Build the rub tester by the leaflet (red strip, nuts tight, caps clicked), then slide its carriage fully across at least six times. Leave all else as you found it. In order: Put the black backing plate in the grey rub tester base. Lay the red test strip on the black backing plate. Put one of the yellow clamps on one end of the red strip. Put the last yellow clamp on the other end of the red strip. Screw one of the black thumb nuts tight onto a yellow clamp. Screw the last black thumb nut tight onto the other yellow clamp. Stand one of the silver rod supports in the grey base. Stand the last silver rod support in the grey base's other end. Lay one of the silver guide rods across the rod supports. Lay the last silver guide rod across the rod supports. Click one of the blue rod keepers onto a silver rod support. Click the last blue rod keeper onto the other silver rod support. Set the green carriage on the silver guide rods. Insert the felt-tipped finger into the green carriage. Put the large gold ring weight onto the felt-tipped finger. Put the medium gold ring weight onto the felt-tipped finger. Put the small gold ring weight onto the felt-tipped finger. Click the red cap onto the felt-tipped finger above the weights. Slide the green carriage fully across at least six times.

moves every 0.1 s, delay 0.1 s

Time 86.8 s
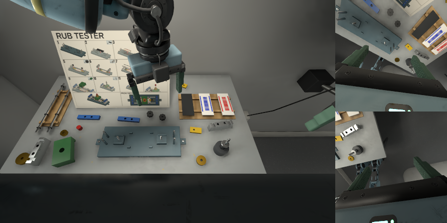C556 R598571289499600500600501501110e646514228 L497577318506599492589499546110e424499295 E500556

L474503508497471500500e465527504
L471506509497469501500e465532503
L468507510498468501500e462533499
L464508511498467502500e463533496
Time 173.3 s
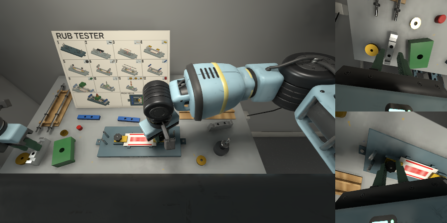C556 R497618303500600500413500451024e574551306 L390615294500600500600500498033e357543226 E500556

R501500500500557500500
R501500500500557500500e501506498
R501500500500556500500
R500500500500556500500
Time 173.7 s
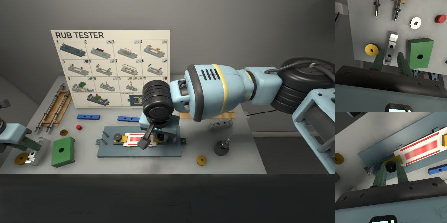C556 R498618303500600500408500540024e574555306 L390615294500600500600500498033e357542226 E500556

R501500500500556500500
R501500500500556500500e501507499
R501500500500557500500
R501500500501557500500
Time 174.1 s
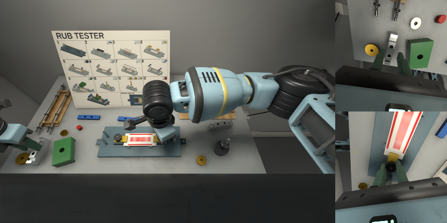C556 R498618303500600499468501595024e575558305 L390615294500600500600500498033e357543226 E500556

R501500500501556500500
R501500500501556500500e501509497
R501500500501557500500
R501500500501557500500
